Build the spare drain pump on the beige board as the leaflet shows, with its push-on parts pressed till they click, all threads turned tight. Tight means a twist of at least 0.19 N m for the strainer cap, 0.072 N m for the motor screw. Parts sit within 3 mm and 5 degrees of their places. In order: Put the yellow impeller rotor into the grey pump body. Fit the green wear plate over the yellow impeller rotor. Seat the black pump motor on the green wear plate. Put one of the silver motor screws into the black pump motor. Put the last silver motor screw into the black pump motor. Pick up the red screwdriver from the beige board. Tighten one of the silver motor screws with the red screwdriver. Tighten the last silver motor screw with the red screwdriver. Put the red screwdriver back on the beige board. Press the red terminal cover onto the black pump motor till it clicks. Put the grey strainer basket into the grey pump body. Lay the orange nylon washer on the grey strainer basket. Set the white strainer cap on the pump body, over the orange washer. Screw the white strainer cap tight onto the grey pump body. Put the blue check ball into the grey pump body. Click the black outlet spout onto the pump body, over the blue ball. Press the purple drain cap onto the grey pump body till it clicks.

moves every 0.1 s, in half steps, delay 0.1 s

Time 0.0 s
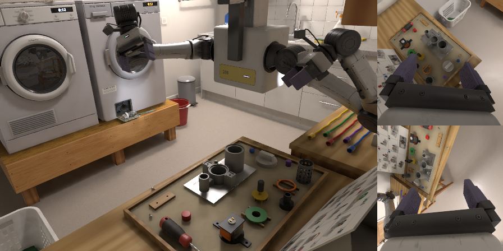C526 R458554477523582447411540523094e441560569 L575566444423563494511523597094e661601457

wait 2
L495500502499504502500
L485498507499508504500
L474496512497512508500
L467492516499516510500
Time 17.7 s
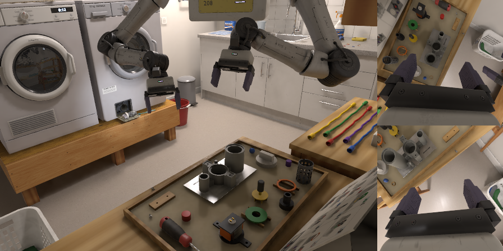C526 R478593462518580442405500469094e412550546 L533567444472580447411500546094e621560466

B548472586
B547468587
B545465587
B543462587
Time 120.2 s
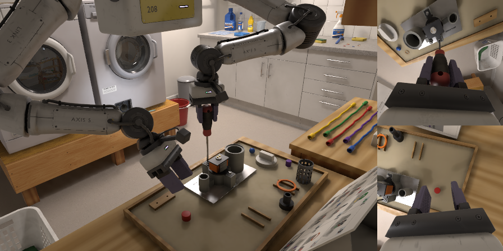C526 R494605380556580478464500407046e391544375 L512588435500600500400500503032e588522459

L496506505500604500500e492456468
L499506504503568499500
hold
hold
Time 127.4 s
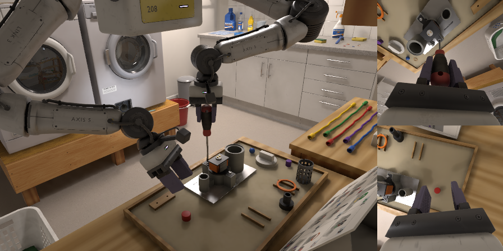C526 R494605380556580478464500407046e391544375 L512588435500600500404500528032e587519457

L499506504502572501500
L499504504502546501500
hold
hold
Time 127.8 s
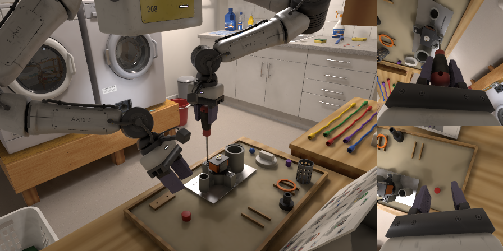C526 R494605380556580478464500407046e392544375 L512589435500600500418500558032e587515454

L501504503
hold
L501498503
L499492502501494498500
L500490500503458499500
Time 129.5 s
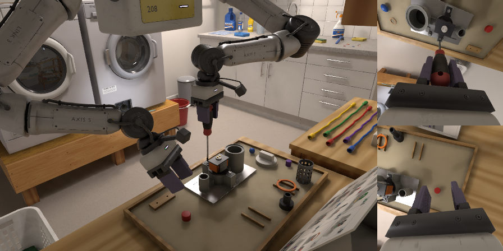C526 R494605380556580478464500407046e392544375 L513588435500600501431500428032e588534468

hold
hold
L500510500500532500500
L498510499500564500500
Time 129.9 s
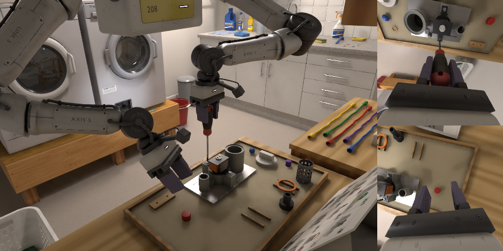C526 R494605380556580478464500407046e392544375 L513588435500600501422500438032e588532467

L497510501500578500500
L497510503498576499500
L497510503498576499500
L497510501500578500500
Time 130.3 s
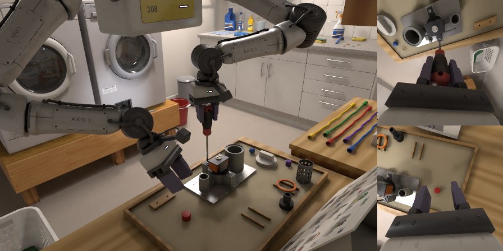C526 R494605380556580478464500407046e392544375 L513588435500600500401500487032e588525461

L497506503502578501500
L499506504502576501500
L498506506500576500500
L499506504502572501500e494474481
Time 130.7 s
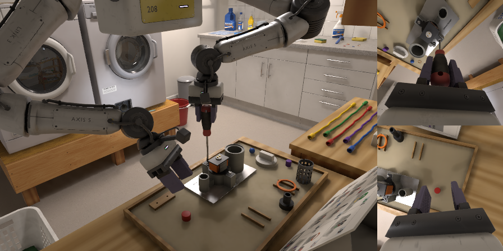C526 R494605380556580478464500407046e391544375 L512588435500600500408500540032e587517455

L499506504502548501500
hold
hold
hold
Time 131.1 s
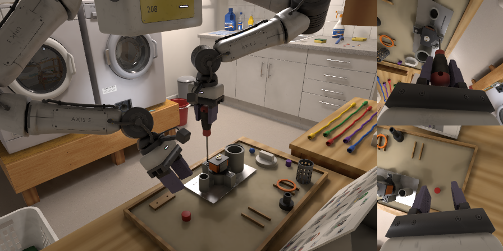C526 R494605380556580478464500407046e391544375 L512589435500600500418500558032e587515454

L499496502
L499492502502494501500
L502490501502458501500
L503496499500418500500
L503500499501398498500
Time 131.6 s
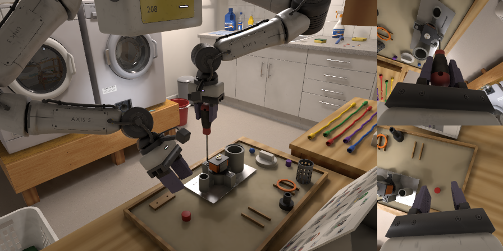C526 R494605380556580478464500407046e391544375 L512587435500600500405500531032e588518457

L503500499501394498500
L503500499498392499500
L504500501498392499500
L504500501500392500500
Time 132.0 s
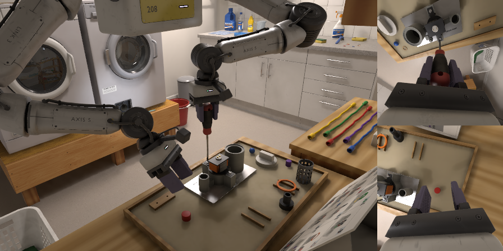C526 R494605380556580478464500407046e391544375 L513587435500600500411500455032e588528464

L504502499500400500500
L502508501500436500500
L500512500500478500500
L498510499500518500500
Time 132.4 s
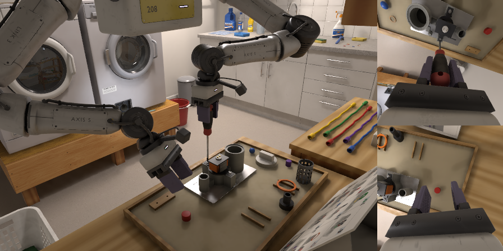C526 R494605380556580478464500407046e391544375 L513588435500600501441500419032e588535469

L498510499500540500500
L500510500498534499500
hold
hold
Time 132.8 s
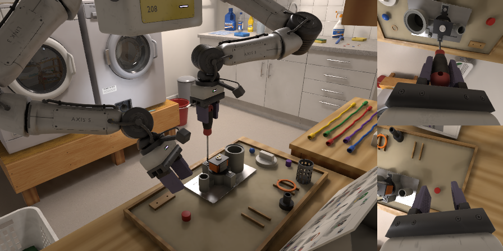C526 R494605380556580478464500407046e391544375 L513588435500600501427500432032e588532467

L500510500
L500510500500506500500
L498510499500532500500
L497510501498560499500
L497508501498574499500
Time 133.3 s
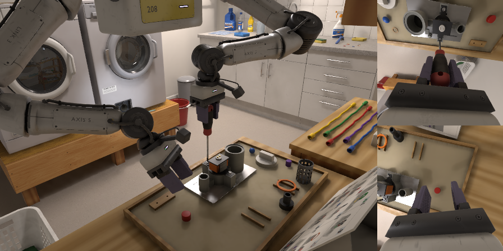C526 R494605380556580478464500407046e391544375 L513588435500600500418500443032e588530465

L497506503500578500500
L497506503502578501500
L497506503503576499500
L497506503503576499500e496470475
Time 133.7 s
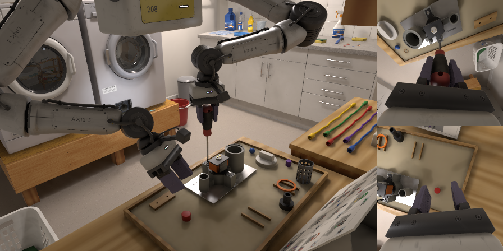C526 R494605380556580478464500407046e391544375 L513588435500600500400500494032e588522459

L499506504502578501500
L498506506500578500500
L498506506500572500500
L499506504503546499500
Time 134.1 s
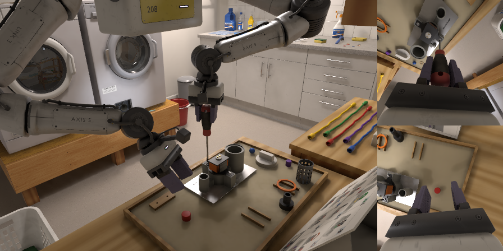C526 R494605380556580478464500407046e391544375 L512588435500600499411500546032e587515454

hold
L501504503502504501500
hold
hold
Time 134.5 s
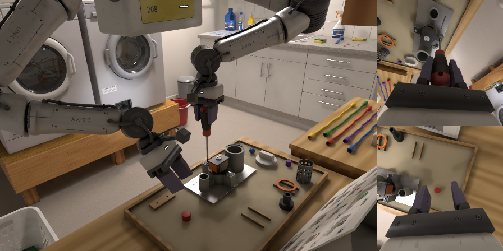C526 R494605380556580478464500407046e391544375 L512589435500600500418500557032e587514454

L499506504503514499500
L499508504503528499500
L501508504502546501500
L501508504502554501500
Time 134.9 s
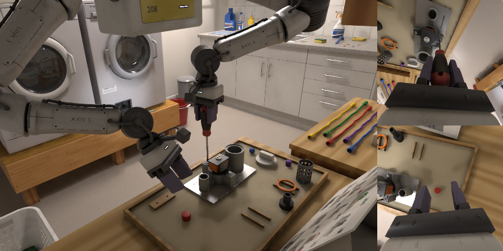C526 R494605380556580478464499407046e391544375 L512589435500600500426500567032e586511452

L501508504502540501500
hold
hold
L499508504
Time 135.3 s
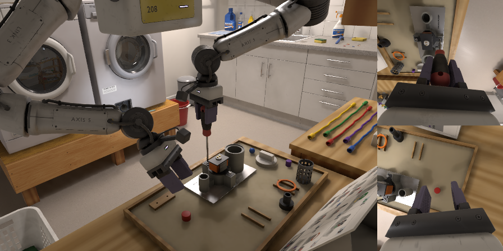C526 R494605380556580478464500407046e391544375 L512589436500600500442500582032e585509450

L499508504501506498500
L499508504501514498500
L501508504502522501500
L501508503502518501500
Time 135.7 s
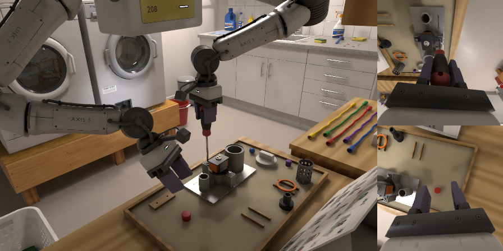C526 R494605380556580478464500407046e391544375 L512589436500600500447501585032e585508449

hold
hold
hold
L501510504502516501500
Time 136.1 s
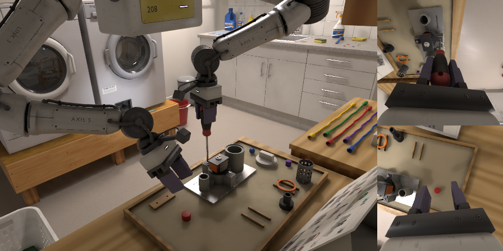C526 R494605380556580478464500407046e391544375 L512589436500600500451500587032e584507449

L501510504502530501500
L501510504502536501500
L501510504503538499500
L501510504501538498500
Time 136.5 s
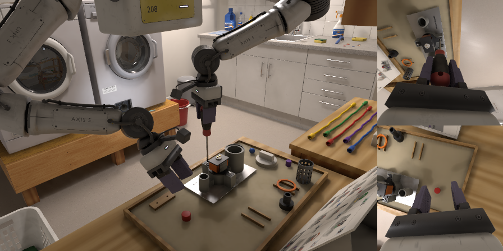C526 R494605380556580478464500407046e391544375 L512589436500600500468500595032e583504447

L501510504500534500500e477468475
L501510504502524501500e477466475
Le486486486
hold
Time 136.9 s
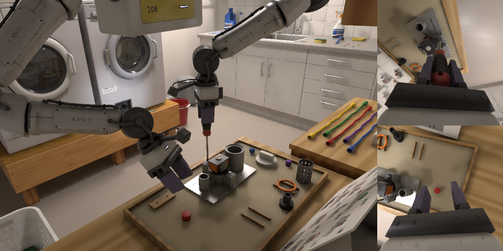C526 R494605380556580478464500407046e391544375 L512589436500600500485500599032e580498443

hold
L501504503503498499500
L501498503503494499500
L501492503
